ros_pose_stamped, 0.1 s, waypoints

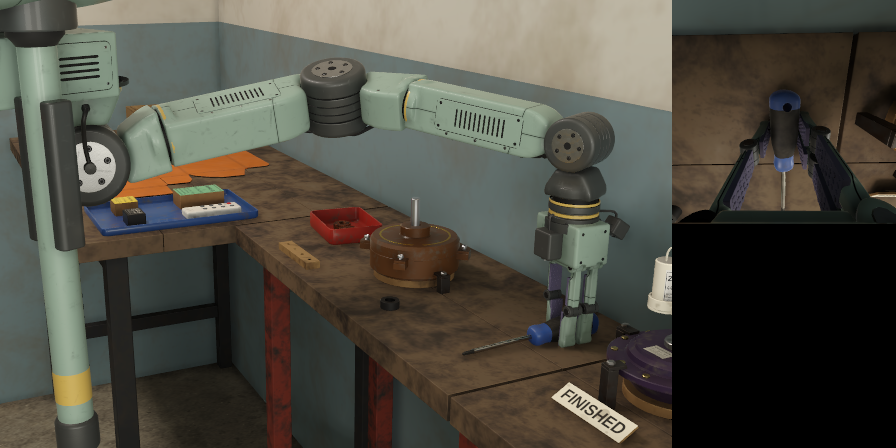R 602 -529 819, 0 0 -100, -38 -92 0, 32. Base. Camera -400 -1068 1282, 69 66 -28, 69 -72 0
pose: {position: {x: 0.6022, y: -0.5291, z: 0.8189}, orientation: {x: -0.981, y: 0.194, z: 0.000, w: 0.000}}
gripper: {position: 0.0324}
base: {forward: 0.0000, left: 0.0000, turn_left: 0.000}

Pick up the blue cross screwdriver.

pose: {position: {x: 0.5997, y: -0.5284, z: 0.8431}, orientation: {x: -0.981, y: 0.194, z: 0.000, w: 0.000}}
gripper: {position: 0.0304}
base: {forward: 0.0001, left: -0.0001, turn_left: 0.000}
